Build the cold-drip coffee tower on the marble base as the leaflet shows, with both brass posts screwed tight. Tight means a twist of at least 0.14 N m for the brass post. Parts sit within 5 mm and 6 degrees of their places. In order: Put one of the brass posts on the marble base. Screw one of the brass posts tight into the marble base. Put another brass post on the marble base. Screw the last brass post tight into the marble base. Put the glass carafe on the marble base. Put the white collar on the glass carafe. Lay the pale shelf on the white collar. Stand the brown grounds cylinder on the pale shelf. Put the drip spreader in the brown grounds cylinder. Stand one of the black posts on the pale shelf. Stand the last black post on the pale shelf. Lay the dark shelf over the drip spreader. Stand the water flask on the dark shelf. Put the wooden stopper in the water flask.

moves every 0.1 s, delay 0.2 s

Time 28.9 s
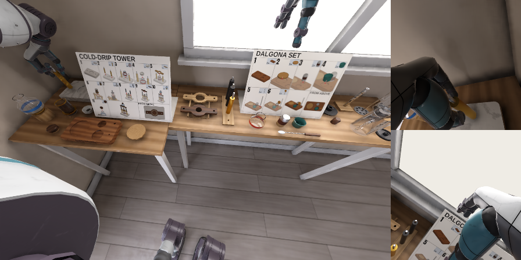C557 R569547371500600500501500600119t521486652i530630654m506630655e637541266 L305610410500600501595500530017t521468653i523416655m509446593e348521308

L499500499t500495500i501507500
L498500499i501506500
Lt499496500
L500500500500504500500t500501500
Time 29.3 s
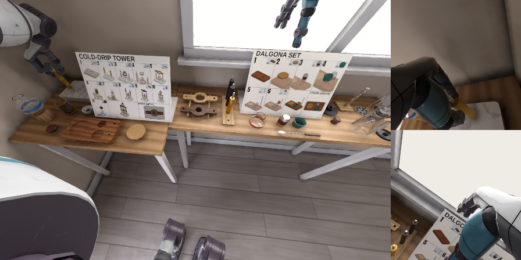C557 R569547371500600500501500600119t521486652i530630654m506630655e636541265 L304610410500600501595500530011t522464653i523421655m509446593e347521308

L500500500500511500500t501490498i502511497m500500498
L498499500500523500500t502482494i503520493m500501496
L498499500500536500500t502480494i503521493
L498499501500545500500t502483495i503518494m500500496
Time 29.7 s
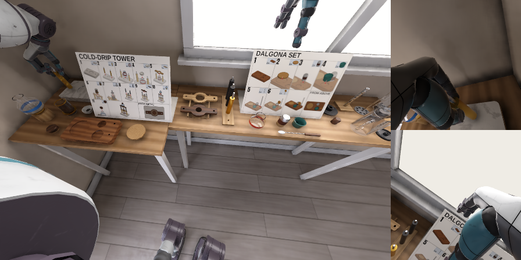C557 R569547371500600500501500600119t521486652i530630654m506630655e636541265 L304610409500600500599500514007t522463653i524425655m509446591e343522303

L499498501501548500500t501484496i502516495m500500496
L499498502502549500500t501485496i502514496m500500496e472563447
L500498502502547500500t501487496i502512496m500500496
L500498501501545500500t501489497i502510497m500500496e490541468
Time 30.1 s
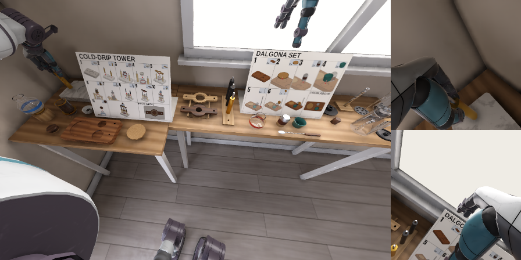C557 R569547371500600500501500600119t521486652i530630654m506630655e637541265 L304610410500600499591500459007t522463653i524425655m509446586e330540283

L501499502501543500500t500491498i501508498m500500496e494520479
L501498502501540499500t501493499i501507498m500500496e496505487
L501498501501537499500m500499497
L501499501501535499500t502494499i501506499
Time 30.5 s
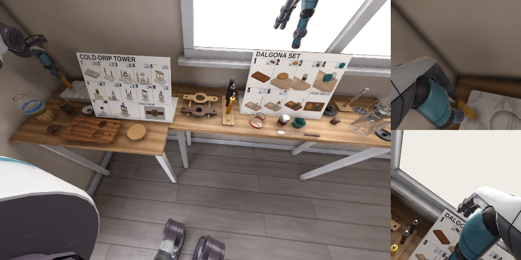C557 R569548371500600500501500600119t521486652i530630654m506630655e637541265 L305611411499600499549500413007t521463653i524425655m509446582e328551274

L501499501501533499500t501496499i501505499m500499501
L501499501500531499500i500504499m500500503
L502499500500529499500t501497499i500503499m500500504
L502499500500528499500t501497499i500502499m500501505
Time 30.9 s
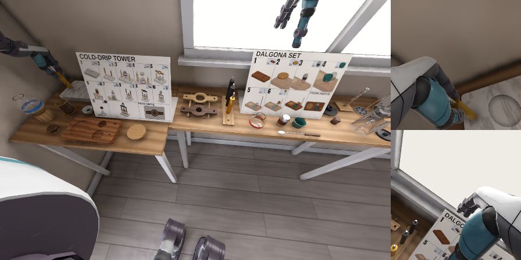C557 R569547371500600500501500600119t521486652i530630654m506630655e637541266 L305611411499600500498500400009t521464653i524425655m509445581e328548276

L501499500500520499500t501497499m500500505
L500498501500509500500t501496499m500500505
L500499500500502500500t500491498i501505499m500500501
Lt500487497i501509497m500500498
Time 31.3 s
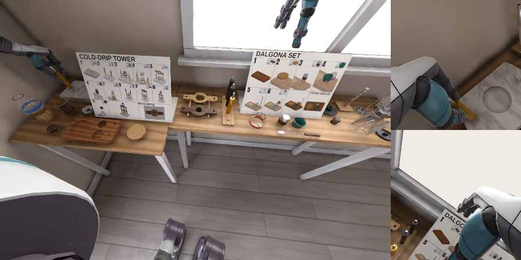C557 R569547371500600500501500600119t521486652i530630654m506630655e637541265 L305610411500600500471500404010t522465653i524425655m509446586e330540283

Lt500486497i501510497
L500500500500495500500t500495499i501504499m500500499
L499500499500488500500t500501500i500499500m500500502
L499500499500480500500t500502500
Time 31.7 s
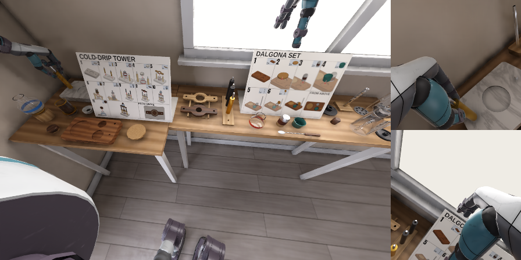C557 R569547371500600500501500600119t521486652i530630654m506630655e637541265 L305610411500600500472500404008t522464653i524426655m509445585e330541282

L499500499500472500500i500499500e493521481
L498500499500468500500t501502500i500499500
L499500499500466500500t500503500i499498500
L499500500500465501500t500505500i498493500m500500501
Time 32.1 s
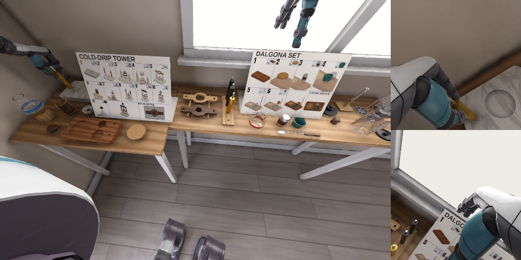C557 R569547371500600500501500600119t521486652i530630654m506630655e637541265 L304610411501600500507500400012t522466654i524423655m509445587e328549275

L499500500500464501500t500503500i499491499m500500503
L500500499500464501500t500501500i499494500m500501504
L500501499500461501500t500498500m500500504
L501501499500459501500
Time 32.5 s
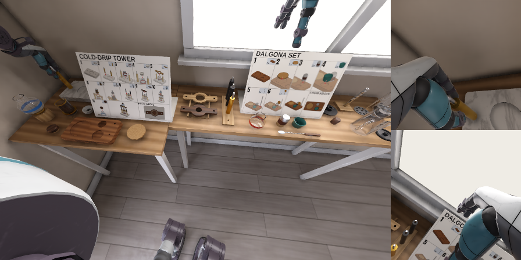C557 R569547371500600500501500600119t521486652i530630654m506630655e637541265 L304610411501600500549500413019t522470654i523416655m509446589e327550274

L501501499499456501500i500501500m500500502
L501501499499452500500
L501501499499448500500
L501501499498447501500
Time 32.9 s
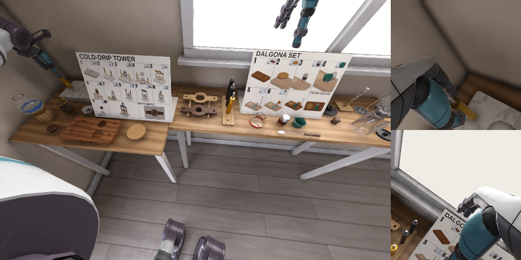C557 R569547371500600500501500600119t521486652i530630654m506630655e637541266 L304610410501600502593499463017t522468654i522415655m509446592e331538285

L502501500497449501500
L503501500497466501500
L502500500498485500500
hold
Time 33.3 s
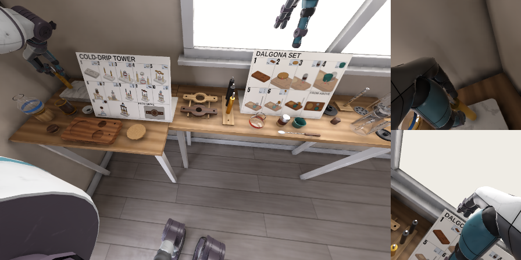C557 R569547371500600500501500600119t521486652i530630654m506630655e636541265 L304610410500600501596500528017t522468654i523415655m509446593e345523306

hold
hold
L501501501
L501501501t499496500i500504500
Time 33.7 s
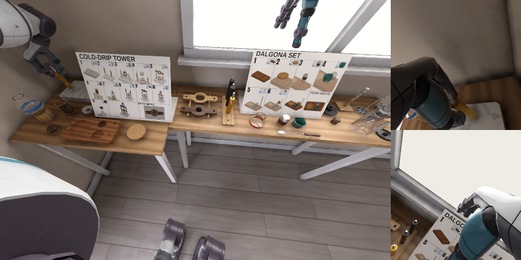C557 R569547371500600500501500600119t521486652i530630654m506630655e637541266 L304610410500600501595499531017t522468654i523415655m509446593e347523308

Lt500494500i501506500
Lt500495500i501506500
Lt500495500i501506500
Lt500494498i501506498m500499499
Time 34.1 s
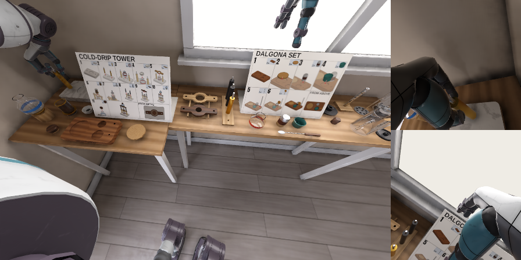C557 R569547371500600500501500600119t521486652i530630654m506630655e636541265 L304610410500600500595500530011t522464654i523420655m509446593e347523308

Lt501486496i502513496m500500497
Lt501482494i502516494m500501496
Lt502481494i503518494m500500496
L499499500500503500500t502479493i504520493m500500496
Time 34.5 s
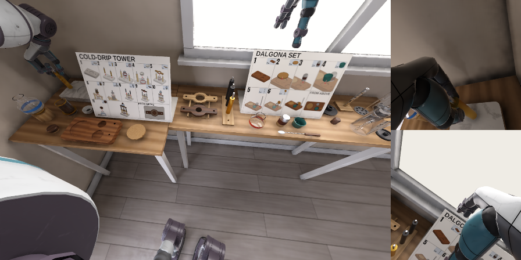C557 R569547371500600500501500600119t521486652i530630654m506630655e636541265 L304610410500600500595500530007t522462653i524424654m509446591e347523308

L499499500500510501500t502478493m500500496
L498499500500521500500t502479493m500500496
L498498500501536500500m500500496
L497498500501547500500t504480494i502518494m500500496
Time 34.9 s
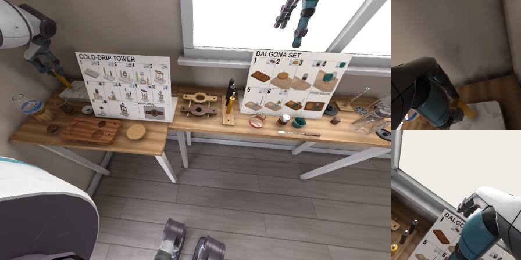C557 R569547371500600500501500600119t521486652i530630654m506630655e636541265 L304610410500600500598500522006t521461653i525424654m509446586e343524303

L498498501501551500500
L498498501501550500500t504481494i501516494m500499497
L499498502502547500500t503482495i501514495e482549459
L499498502502544500500t503483495i501513495m500499498e489535469
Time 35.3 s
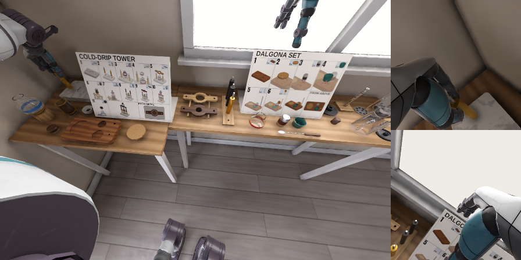C557 R569547371500600500501500600119t521486652i530630654m506630655e637541265 L304611410500600499591500459006t521462653i525425654m509446581e330540283

L500497501502542499500t503484495m500499498
L500497501501539499500i502512496m500499499
L500497502501537499500t502483495i502514495
L501497502501536499500t502480494i503518494
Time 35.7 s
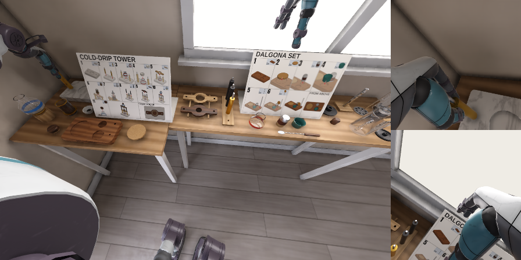C557 R569548371500600500501500600119t521486652i530630654m506630655e637541265 L304611410500600499551499414007t522461653i524424654m509444579e327551274

L501497501501534499500t502479493i503519493
L501497501501531499500t502478493i503520493e503486510
L501497501501529499500
L502498501501528499500
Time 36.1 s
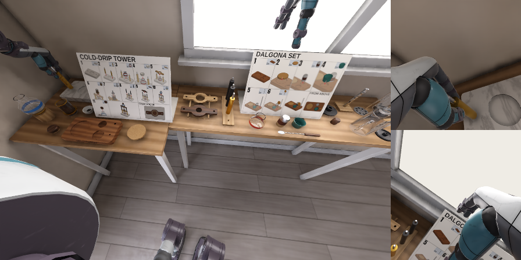C557 R569548371500600500501500600119t521486652i530630654m506630655e637541265 L305611411500600499504499400007t522461653i524424654m509444579e328550276

L502497501501521500500
L501497501500511500500
Lt503479494i503519494
hold
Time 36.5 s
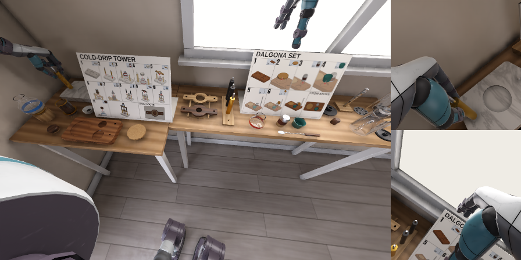C557 R569548371500600500501500600119t521486652i530630654m506630655e637541265 L305611411499600501471500404007t521461653i524425654m509444579e330541282

L500499500500500500500t503480494i503517494
hold
hold
hold
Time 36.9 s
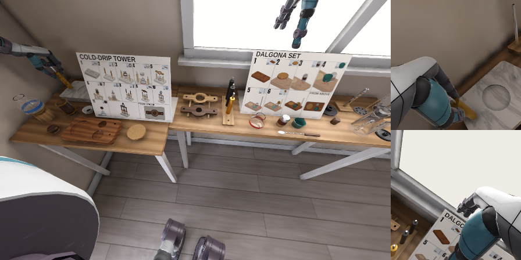C557 R569548371500600500501500600119t521486652i530630654m506630655e637541265 L304611411500600500469500405007t522462653i524425654m509444579e331540283

hold
L500500500
hold
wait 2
L501499500500493500500t502487496i502511496
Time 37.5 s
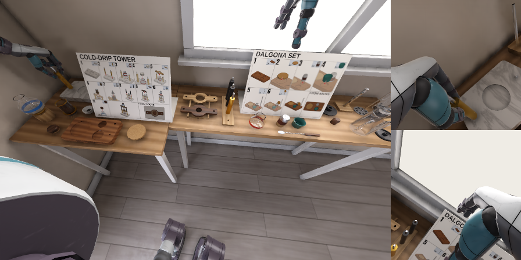C557 R569548371500600500501500600119t521486652i530630654m506630655e637541265 L304611411500600500469500405007t522462653i524425654m509444579e331540283

L501497500500485500500t500497499i500503499
L500497500500476499500t500501500i500499500
L500498500500469500500t501501500
L500498499501466501500i500499500
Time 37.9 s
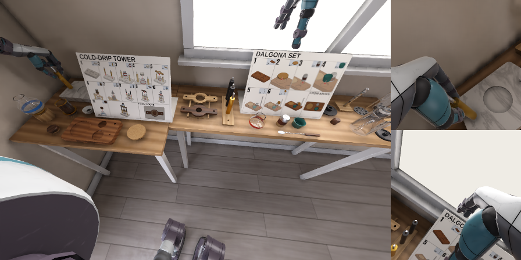C557 R569548371500600500501500600119t521486652i530630654m506630655e637541265 L305611411500600499488499401009t521463653i524424654m509444579e329547278

L500498499501465501500t501501500
L499499500501464500500t501503500i499497500
L499500500500463500500t501505500i499494500m500501505
L499501499500462501500t500504500m500502509
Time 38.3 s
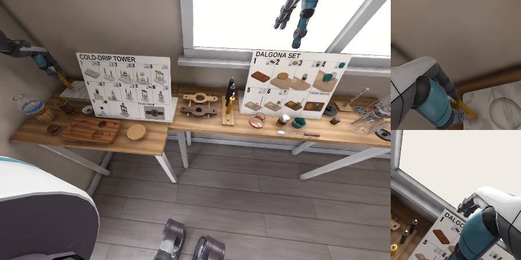C557 R569548371500600500501500600119t521486652i530630654m506630655e637541265 L304610411501600501542500409013t522466653i523421655m509444579e327553273

L500501499500460501500m500502509
L501501500499458501500m500502505
L501501500499454501500m500501504
L501500499499450501500m499500503
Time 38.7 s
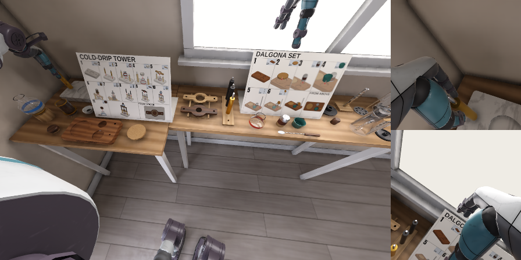C557 R569548371500600500501500600119t521486652i530630654m506630655e637541266 L304611410501600501580500440017t522468653i523416655m509447588e329546279

L501500498499449501500m499499504e532447557
L501500499498450500500t500499500
L502502499498455500500m500499502
L503500501498472501500
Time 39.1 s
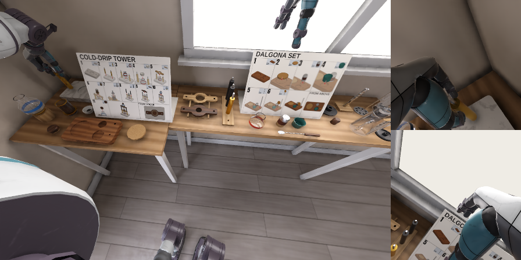C557 R569548371500600500501500600119t521486652i530630654m506630655e636541266 L304611410501600502600499506017t522469653i523416655m508446592e340526299

L502500500498489501500
hold
hold
hold
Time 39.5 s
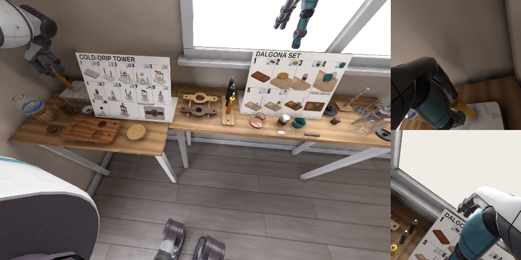C557 R569548371500600500501500600119t521486652i530630654m506630655e637541265 L304611410500600501595500530017t522468653i523416655m508446593e347523308

hold
Lt499496500i500503500
Lt499495500i500504500
Li500504500
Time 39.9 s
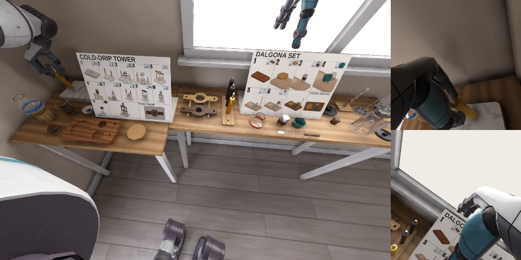C557 R569548371500600500501500600119t521486652i530630654m506630655e637541265 L304611410500600500595500530014t521466653i523417655m508446593e347523308

Lt500496500i500504500
Lt500501500i500504500
Lt500499500i500501500
Lt501492498i501506498m500500499
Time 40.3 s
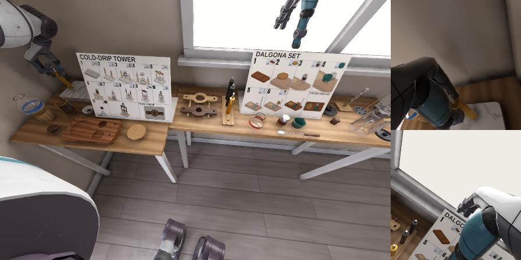C557 R569548371500600500501500600119t521486652i530630654m506630655e637541265 L304611410500600500595500530010t521464653i523421655m508446593e347523308

Lt502482495i503515495m500500496
Lt503473491i504524491
Lt503473490m500500496
Li504523491m500500496
Lm500500496
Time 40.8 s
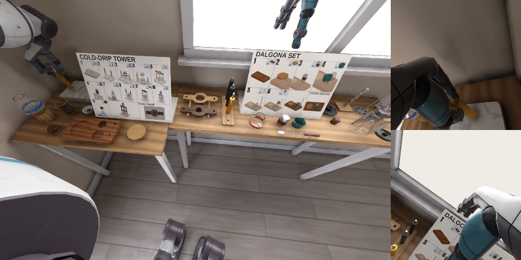C557 R569548371500600500501500600119t521486652i530630654m506630655e637541265 L304611410500600500595500530006t521461653i524425654m509446589e347523308

L499499500500504500500m500500496
L498499500500511500500t503474491m500500496
L497499500500524500500
L497498500501538500500i503522492m500500496
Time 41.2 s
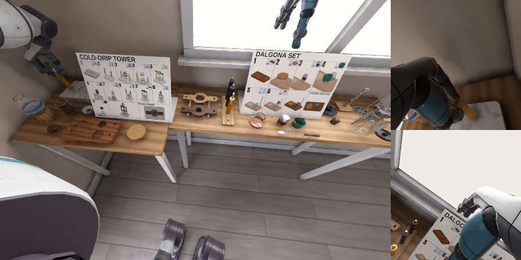C557 R569548371500600500501500600119t521486652i530630654m506630655e636541265 L304611410500600500598500520006t521461653i525424654m509446583e346523306

L497498501501547500500t504476492i503521493
L498498501501549500500t504476492i503519493m500499497
L498498501501549500500t503477493i502518494
L499498502501547499500t503479493i502516494m500499499e483551458
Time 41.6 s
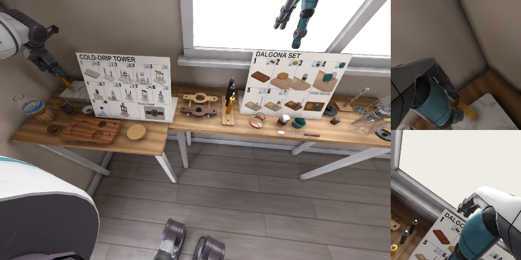C557 R569548371500600500501500600119t521486652i530630654m506630655e637541265 L304611410500600499594500465006t521462653i525425654m509445580e333535287

L500498502502544499500t502481494i501514495
L500498501502542500500t502482495i502513496e494525478
L500497501502539500500t502483495
L500498501501537499500t502482495i502514495
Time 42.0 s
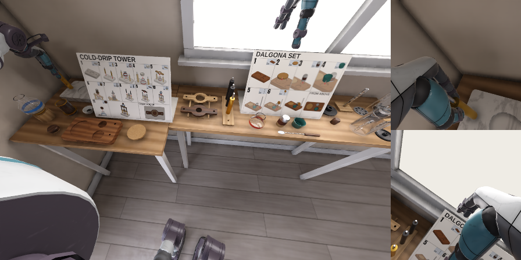C557 R569548371500600500501500600119t521486652i530630654m506630655e637541265 L304612411499600499550500413007t522462653i524424654m509444579e328552274

L501498501501536499500
L501498501501533499500t502483495i502514495
L501498501501530499500e502485512
L501498501500527499500t502482495i503516495
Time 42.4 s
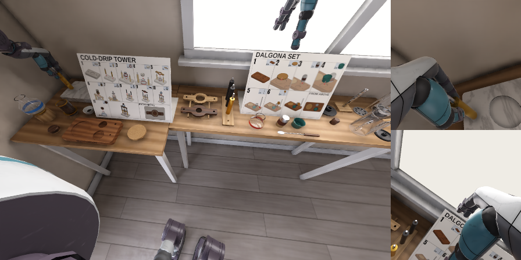C557 R569548371500600500501500600119t521486652i530630654m506630655e637541265 L305612411500600500504500400007t522461653i524424654m509444579e328553274

L502498501500527500500t502482494
L502497501500522499500t502481494i503517494
L501497501t503482494
L501497500500503500500i502516495
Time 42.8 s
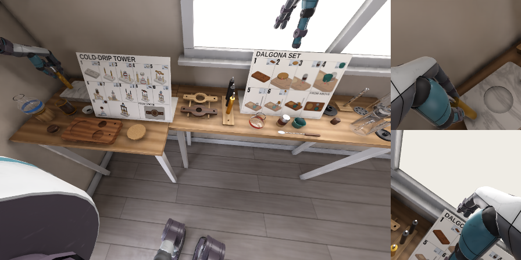C557 R569547371500600500501500600119t521486652i530630654m506630655e637541265 L305611411500600500473500404007t521461653i524424654m509444579e330542281

hold
Lt502480494i502517494
hold
L500499500
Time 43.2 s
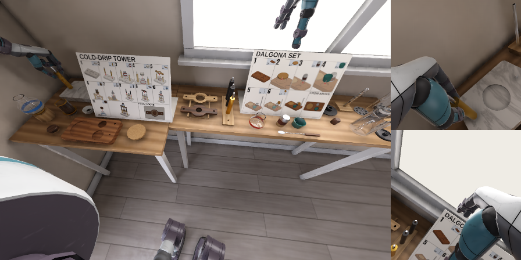C557 R569547371500600500501500600119t521486652i530630654m506630655e637541265 L304611411500600500470500405007t521461653i524424654m509444579e330541282

hold
hold
hold
L501498500500493500500t502488497i502511497
L501498500500486500500t500497499i500503499
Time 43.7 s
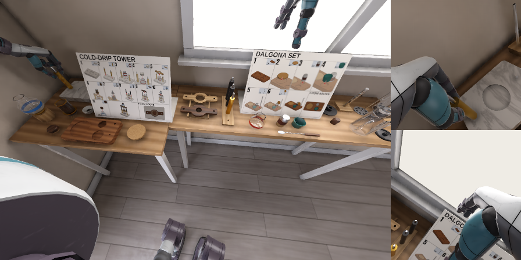C557 R569548371500600500501500600119t521486652i530630654m506630655e637541265 L304611411500600500470500405007t521461653i524424654m509444579e330541282

L501498500500477500500t501500500i500499500
L500498500500470500500t501500500
L499498500500466500500t501500500i500499500
L499499500501465500500t501500500i500499500
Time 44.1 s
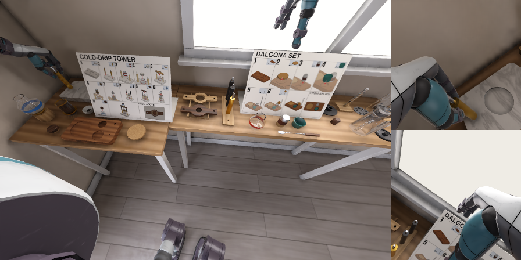C557 R569547371500600500501500600119t521486652i530630654m506630655e637541265 L305611411500600500493500400009t520463653i524423654m509444579e328550276

L499500500501464501500t501503500i499496500
L499501499500463501500t501505499i499495500m500501505
L500501499500462501500t501505499
L500501499500460501500i500497500m500501510
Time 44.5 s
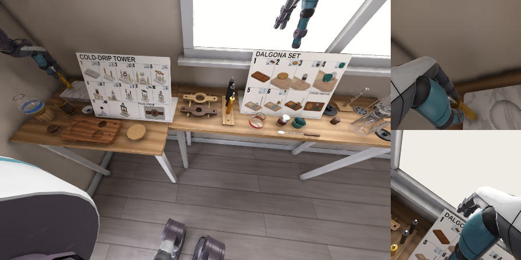C557 R569547371500600500501500600119t521486652i530630654m506630655e637541265 L304610411501600501542500409013t521465653i523420654m509444579e327552273

L500502499499458501500t500501500m500499506
L500502499499454500500t500499501m500499505
L501501499499450500500m500500503
L501501499499448501500m500500503e533446558
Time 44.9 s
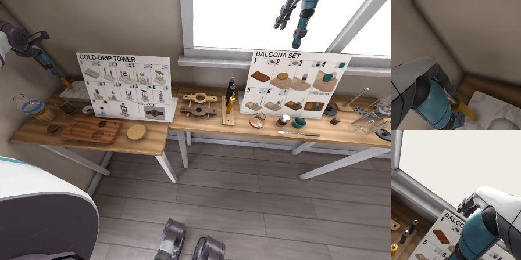C557 R569547371500600500501500600119t521486652i530630654m506630655e637541266 L304611410501600501584500446018t521469653i523416654m509445588e330541282

L501501499498448501500
L502502499497454501500m500500502
L502500500498473501500m500500502
L501500499498490501500
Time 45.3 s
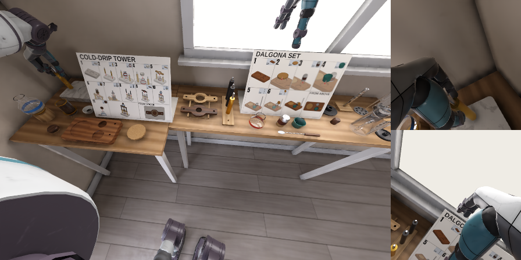C557 R569548371500600500501500600119t521486652i530630654m506630655e636541265 L304611410501600502599499515017t521468653i523416654m509445591e344524305

hold
hold
hold
L500500501500500500500t500499500i499499501
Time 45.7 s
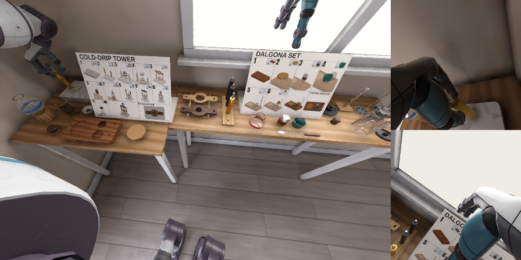C557 R569547371500600500501500600119t521486652i530630654m506630655e637541266 L304611410500600500595500530017t521468653i523416654m509445593e348523309

Lt500495500i500502501
Lt500494500i500504500
Lt500494500i501507500
Lt500499499i500503499
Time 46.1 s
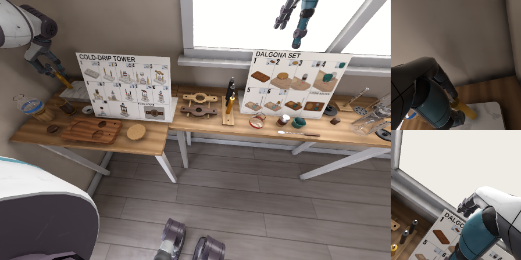C557 R569548371500600500501500600119t521486652i530630654m506630655e637541265 L304610410500600500595500530014t522465654i523416655m509445593e347523308

Lt500492498i501508498m500500498
Lt501483495i502516495m500501496
Lt502474492i504523492
Lt503474490i504523491m500500496
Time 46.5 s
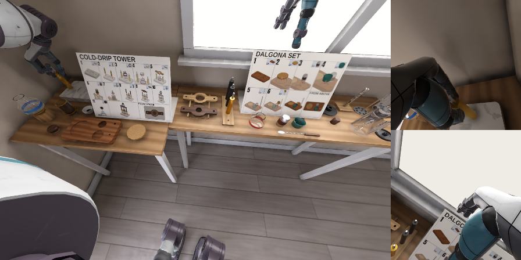C557 R569548371500600500501500600119t521486652i530630654m506630655e637541265 L304610410500600500595500530007t521462653i524423654m509445591e347523308

Lt503473490i504524491m500500496
Lm500500496
L499500500500505500500m500500496
L499500500500512500500t503474491i504523491m500500496
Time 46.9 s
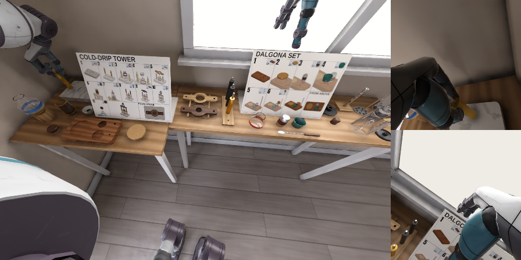C557 R569548371500600500501500600119t521486652i530630654m506630655e637541265 L304611410500600500595500530006t522461653i524424654m509446586e347523308

L498499500500525500500
L497499500500539500500t503476492i504521492m500500496
L497499500501548500500t503477492i504520493
L498498501501550499500i503519493m500499497
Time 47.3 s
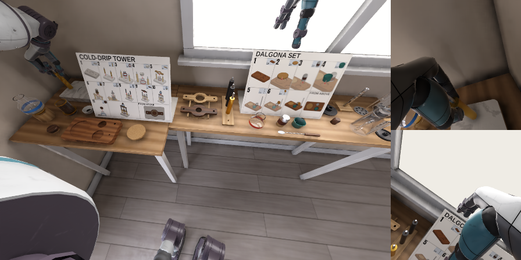C557 R569548371500600500501500600119t521486652i530630654m506630655e636541265 L304611410500600499600500506006t521461653i524425654m509446582e339526298

L498498501501549499500t502477493
L499498502502546500500t501478493i502518494m500499499e483547460
L499498502502543500500
L499498501502543500500t502478493i503517494
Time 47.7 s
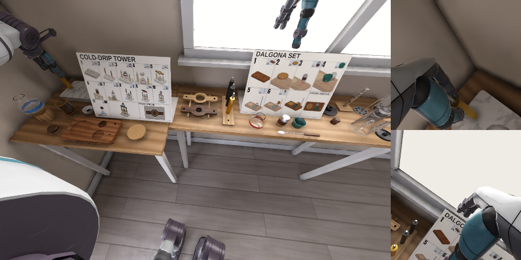C557 R569547371500600500501500600119t521486652i530630654m506630655e637541265 L305611410500600499577499436007t522462653i524425654m509445579e329545279

L499498501502540499500t502479493
L500498501501537499500t502480494i503517495
L501498501501536499500i503516495
L501498501501533499500
